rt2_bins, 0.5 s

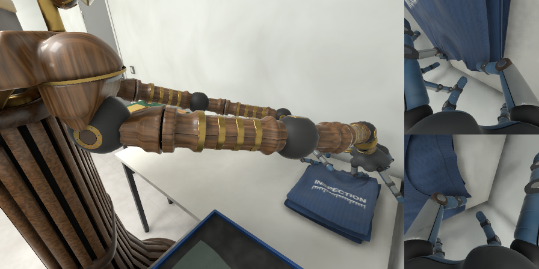R 1054 -370 84, 56 -6 -83, 74 -42 53, 39, tips 0 -30 179, 146 0 157, 0 29 179, -146 0 157. L 959 -193 88, 45 -53 -72, -68 31 -66, 39, tips 0 29 179, 146 0 158, 0 -29 179, -146 0 158. Base. Camera 129 -698 694, 34 82 -47, 90 -43 -8

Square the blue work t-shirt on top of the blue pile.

0 130 129 128 128 126 129 203 128 128 128 128 128 128 128 128 128 128 128 128 130 129 128 128 128 128 203 128 128 128 128 128 128 128 128 128 128 128 128 128 128 128
